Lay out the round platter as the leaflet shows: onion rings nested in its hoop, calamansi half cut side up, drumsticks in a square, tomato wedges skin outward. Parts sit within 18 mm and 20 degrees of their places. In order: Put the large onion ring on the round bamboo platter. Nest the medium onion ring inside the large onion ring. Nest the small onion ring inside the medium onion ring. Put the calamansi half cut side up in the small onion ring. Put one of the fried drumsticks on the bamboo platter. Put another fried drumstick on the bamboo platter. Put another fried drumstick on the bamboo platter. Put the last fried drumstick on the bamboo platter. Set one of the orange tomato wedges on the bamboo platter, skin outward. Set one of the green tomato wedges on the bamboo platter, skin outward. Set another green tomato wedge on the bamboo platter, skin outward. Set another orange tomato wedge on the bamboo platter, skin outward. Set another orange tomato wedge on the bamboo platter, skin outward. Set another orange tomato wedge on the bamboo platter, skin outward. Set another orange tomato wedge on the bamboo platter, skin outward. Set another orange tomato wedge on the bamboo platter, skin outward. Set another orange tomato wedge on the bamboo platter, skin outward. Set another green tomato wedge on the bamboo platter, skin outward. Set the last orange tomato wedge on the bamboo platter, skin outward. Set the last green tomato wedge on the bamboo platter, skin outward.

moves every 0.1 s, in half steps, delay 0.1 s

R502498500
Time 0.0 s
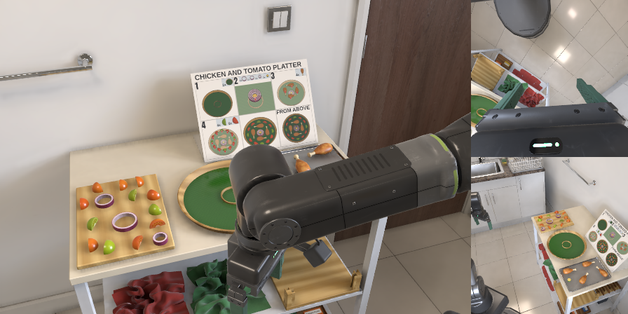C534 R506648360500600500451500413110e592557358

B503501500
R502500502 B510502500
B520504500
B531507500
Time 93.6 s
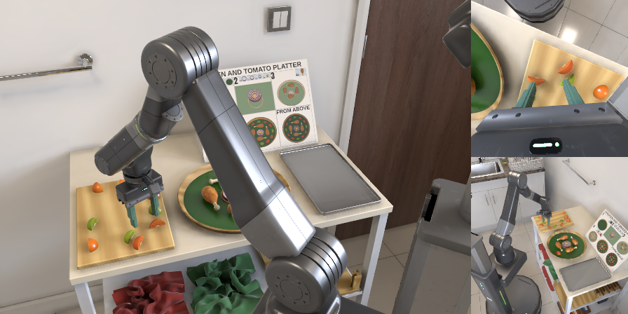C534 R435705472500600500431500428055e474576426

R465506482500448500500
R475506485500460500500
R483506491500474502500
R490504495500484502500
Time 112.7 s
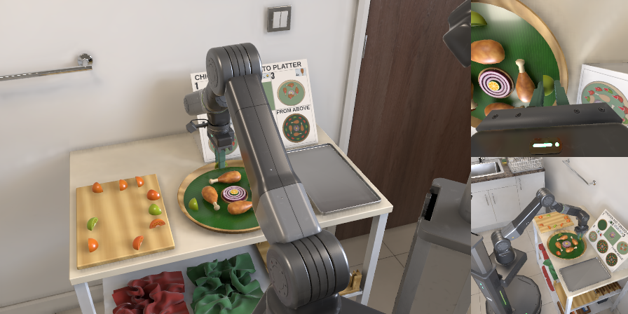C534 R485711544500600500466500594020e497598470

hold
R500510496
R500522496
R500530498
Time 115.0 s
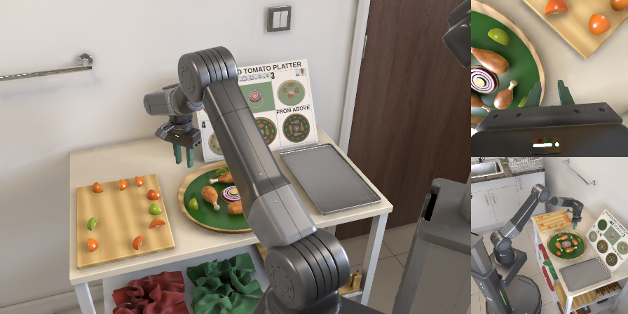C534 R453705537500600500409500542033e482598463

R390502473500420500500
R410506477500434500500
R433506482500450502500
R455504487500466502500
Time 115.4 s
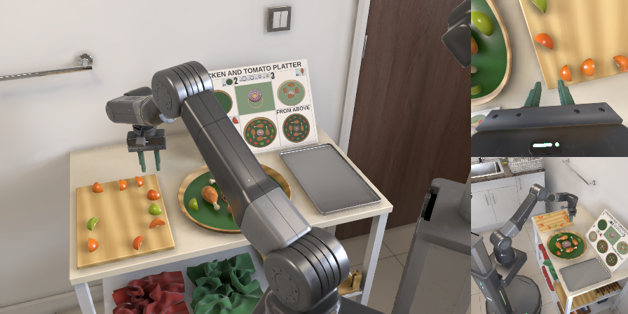C534 R429706531501600500401501483033e469605459

R471502492500478500500
R484502495500488500500
hold
R500498496
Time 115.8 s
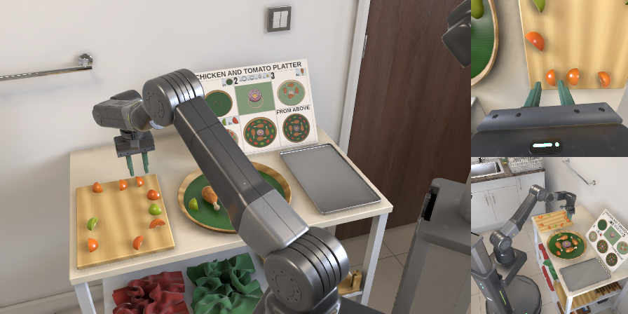C534 R422707529500600500406500465033e465608458

hold
R500498498
hold
R502502498
R502516496
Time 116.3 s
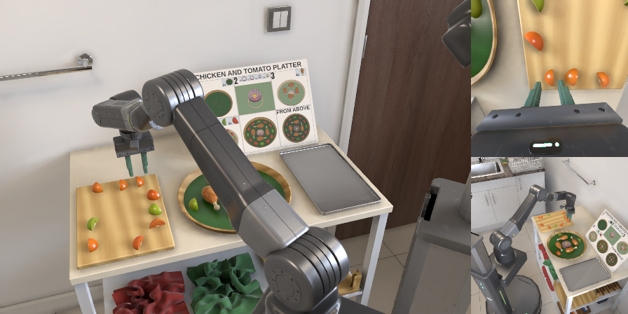C534 R422708529500600500406500465033e465608458

R502532496
R502536498
R502530498500500500484
R500516498
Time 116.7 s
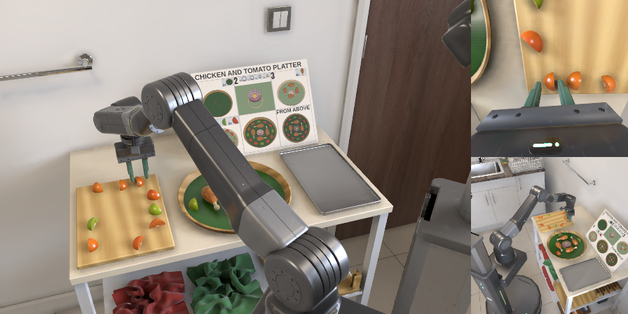C534 R422713529500600500406500465033e464611459

R500508498
hold
hold
hold
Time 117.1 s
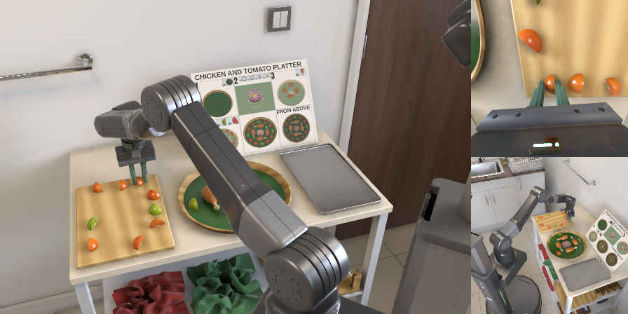C534 R422716529500600500406500465020e464612460

R502500498500500500496
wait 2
R502478498
R504458498
R512452499502498500500
R526460498500494500500
R552470503500492500500
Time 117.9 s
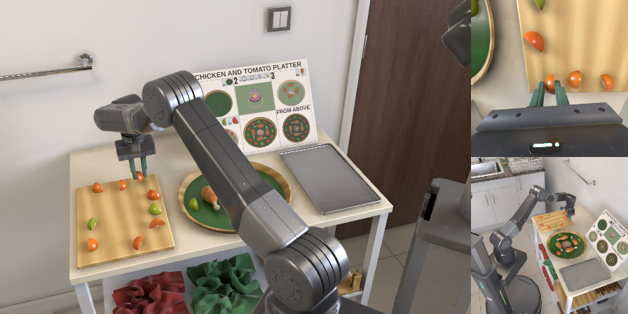C534 R423710529500600500407500464020e466608458

R580478505500488500500
R611486507500484500500
R631492510500480500500
R641496512500478500500
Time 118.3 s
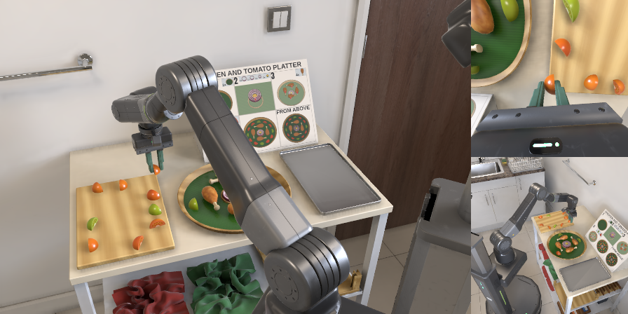C534 R439705531500600500410500456020e475599459

R643498511500478500500
R641498510500478498500
R641498510500478498500
R641498510500478498500
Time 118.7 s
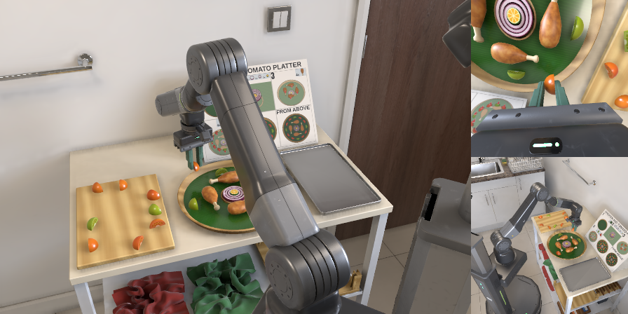C534 R469705534499600500418499442020e490592462

R641498510500478500500
R629504508500480500500
R613512507502482498500
R591518507502486498500
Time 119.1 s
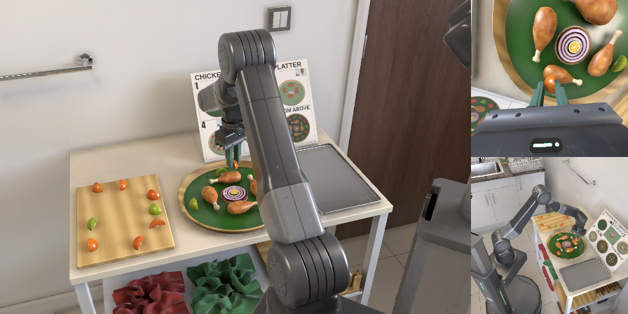C534 R498705537499600499429499430020e505588465

R570522504500490498500
R548520501500494500500
R530516500500496500500
R516508499
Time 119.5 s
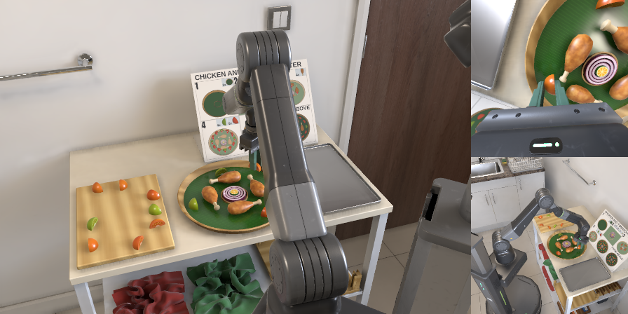C534 R514710539500600500435500424020e512590469

R508504500500498500500
hold
hold
hold
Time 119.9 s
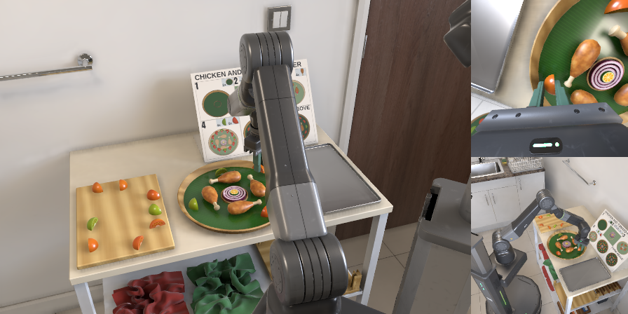C534 R516712539500600500436500423020e513591470

R500508498
R500520498502500500500
R500528498
R500528496500500500510
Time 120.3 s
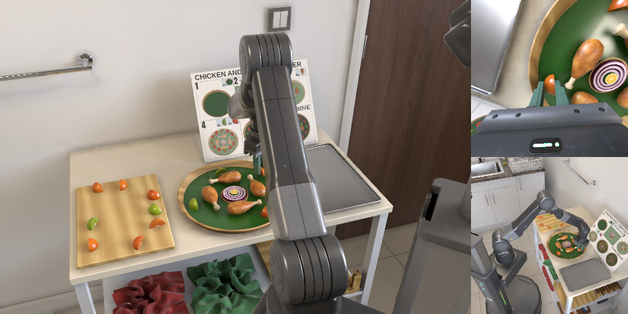C534 R516714539500600500436500423020e513592471

R500518496500500500509
R500508498
hold
hold
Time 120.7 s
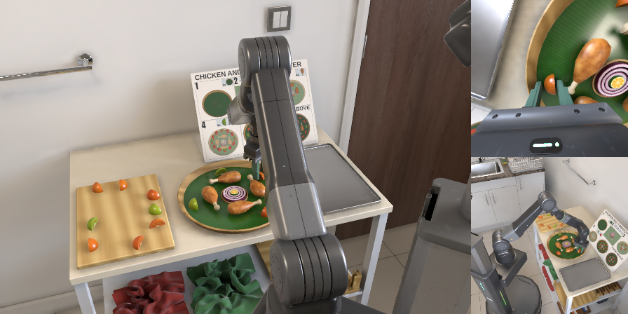C534 R516718539500600500436500423030e513594472

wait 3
R500476498
R500454498
R490446497
R476456493500500500504
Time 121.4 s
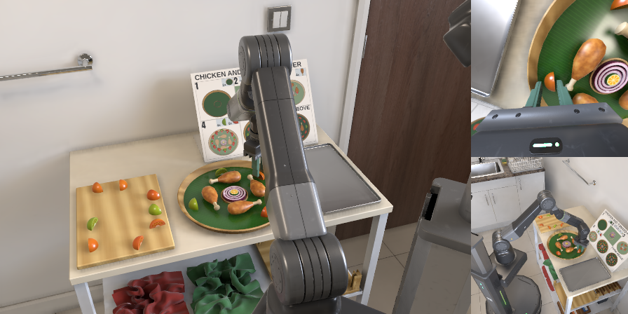C534 R516714539500600500436500423029e513592470

R451464493500502500500
R429474488
R401484486500502500500
R383492483500502500500
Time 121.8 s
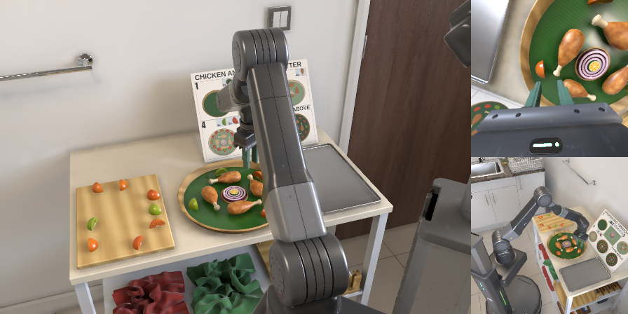C534 R506706537500600500435500424033e509588466

R373498482500502500500
R373498480500502500500
R373498480500502500500
R373498480500504502500
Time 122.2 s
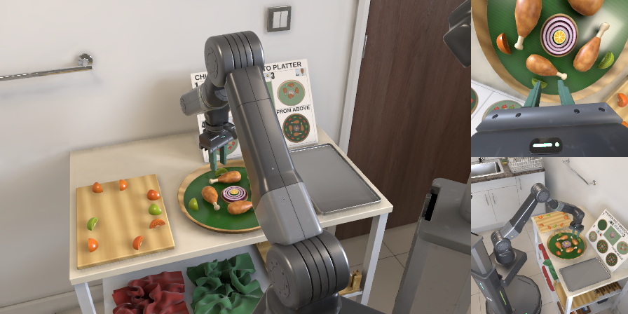C534 R480705534501600500434501425033e495589462

R373500482
R373498482500502502500
R373498482500502500500
R373498482
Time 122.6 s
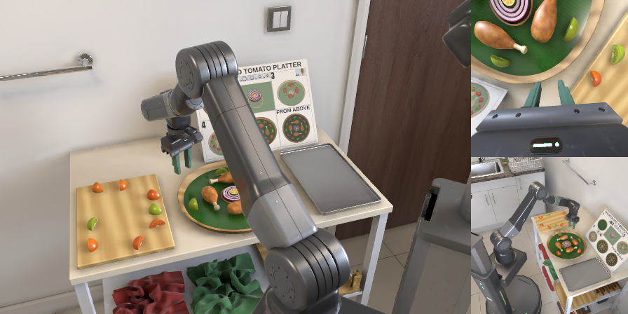C534 R453706530500600500433500426033e481594459

R373500482500502502500
R373498482500504502500
R373498482
R375498480
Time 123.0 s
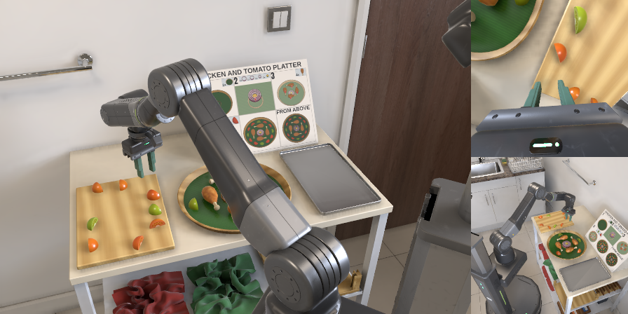C534 R425705526500600500431500428033e468603456

R385500481500502502500
R397502484
R417506489
R437506490502502500500
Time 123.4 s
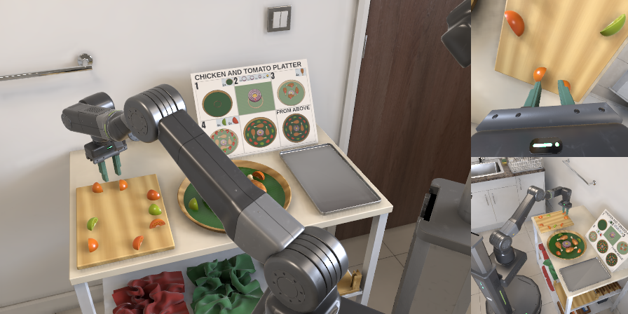C534 R400706522500600500430500429033e455616453

R459504492
R474504496
R488502497
R494500496
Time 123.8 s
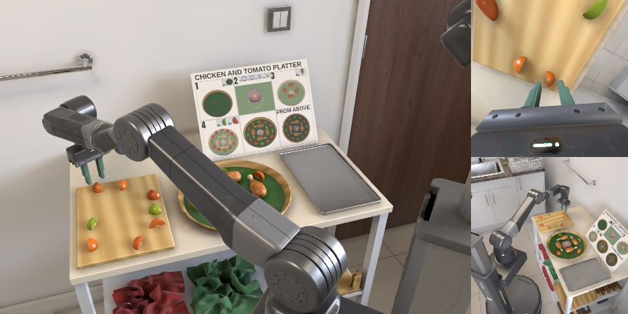C534 R390707520501600500429501429033e449626452

hold
hold
hold
hold
R502516500
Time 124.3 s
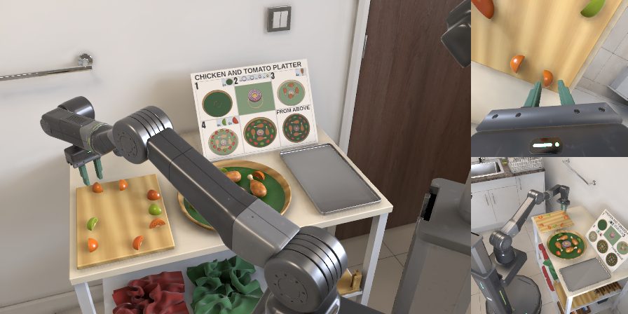C534 R389708520500600501429501429033e449627452

R502534500498498500500
R502538498
R502530498500498502484
R502516498
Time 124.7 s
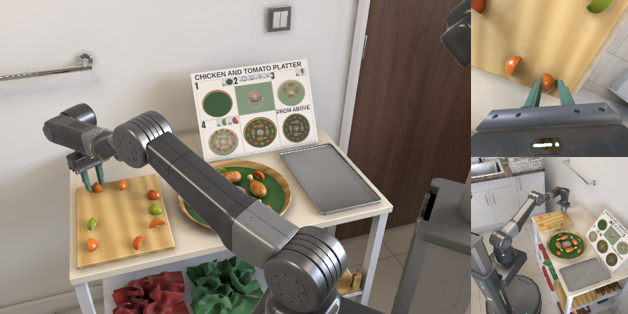C534 R389714520500600500430500429033e448630453

R502508498
hold
hold
hold
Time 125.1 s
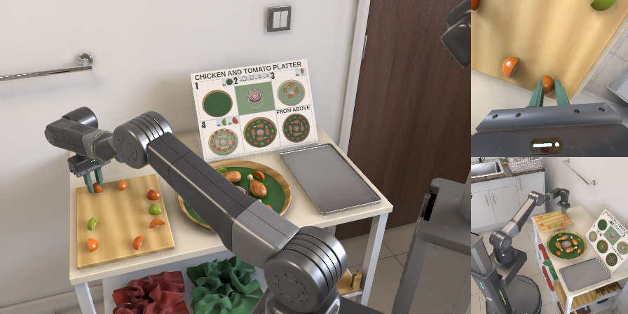C534 R389716520500600500430500428021e448630453

hold
R502498498500500500496
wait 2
R502476498
R504456498500502500500
R512452497502506500500
R526464498500510500500
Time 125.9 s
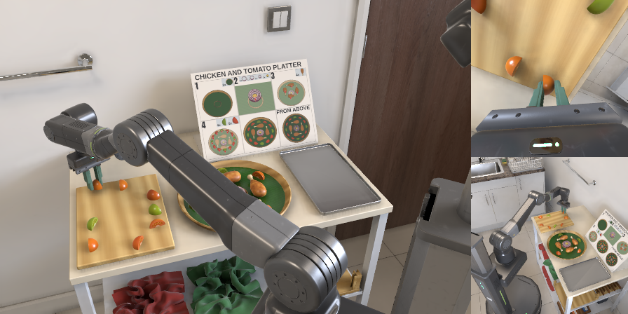C534 R389712520500600500430500429020e449628453

R550472497500518500500
R576478497500526500500
R604484496500538500500
R624492497500546498500
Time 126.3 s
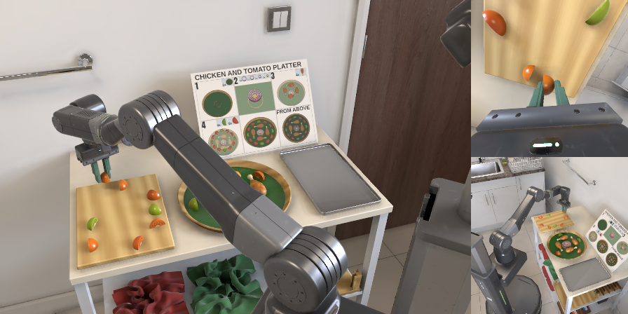C534 R399706520500600500421500438020e455615452

R634496496500548498500
R634498494500550500500
R634498494500550500500
R632500494500548498500
